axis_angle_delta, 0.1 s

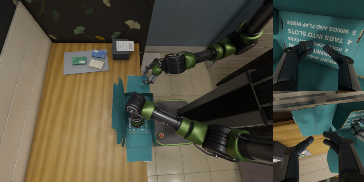R 385 -187 955, 49 19 -85, -5 98 19, 24, tips 0 -21 146, 12 20 147, -12 20 146. L 436 26 885, -12 -22 -97, -1 97 -23, 26, tips 0 22 145, 12 -21 147, -12 -21 147. Base. Camera 505 143 1675, -8 -33 -94, -100 6 7

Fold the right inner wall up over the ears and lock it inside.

right position: -2.6 -0.9 -2.0; rotation: -0.39 -0.88 -0.26 11.4; gripper: 2.3; thumb: 0.0 0.1 0.0; index: 0.0 0.1 0.0; middle: 0.0 0.0 0.0
left position: -0.3 0.1 -1.3; rotation: -0.87 0.46 -0.20 1.1; gripper: 4.7; thumb: 0.0 2.1 0.4; index: 0.0 0.0 0.0; middle: 0.0 0.0 0.0
base: 0.0 0.0 0.0
